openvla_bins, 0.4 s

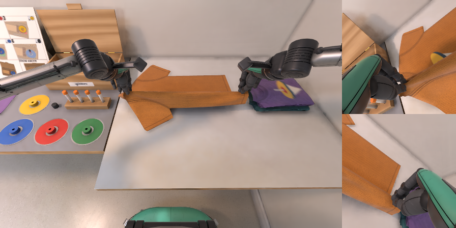R 261 -91 535, 0 58 82, 0 -82 58, 0, tips 15 40 124, 21 45 124, 6 49 126, -12 47 122, -28 49 109. L -159 -89 534, 0 58 82, 1 82 -58, 0, tips 16 -39 125, 22 -51 126, 3 -46 124, -12 -47 122, -28 -49 109. Base. Head 0 45. Camera 479, 0 -61 -79

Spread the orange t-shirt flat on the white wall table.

128 94 122 128 128 128 0 128 128 128 128 128 128 128 128 128 128 128 128 128 128 128 128 94 122 128 128 128 0 128 128 128 128 128 128 128 128 128 128 128 128 128 128 128 128 128 128 128 128
